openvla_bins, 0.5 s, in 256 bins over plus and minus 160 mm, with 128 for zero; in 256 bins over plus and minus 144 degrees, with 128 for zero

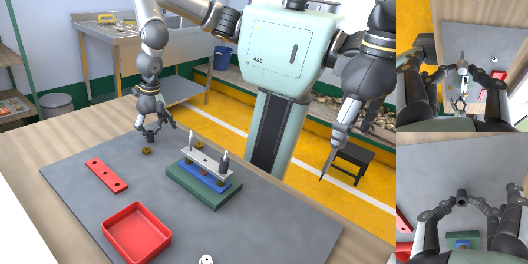R -158 0 863, -9 83 55, 68 -35 64, 20, tips 0 -20 145, 23 86 141, 0 17 147, -23 86 141. L 261 6 470, -9 84 54, -68 35 -65, 20, tips 0 21 145, 23 -78 145, 0 -17 146, -23 -78 145. Base. Camera 532, 8 -84 -54

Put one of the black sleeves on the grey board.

128 129 129 128 128 128 9 128 127 129 128 129 128 128 129 129 128 128 128 128 128 128 128 128 128 11 128 128 128 128 128 128 128 128 128 128 128 128 128 128 128
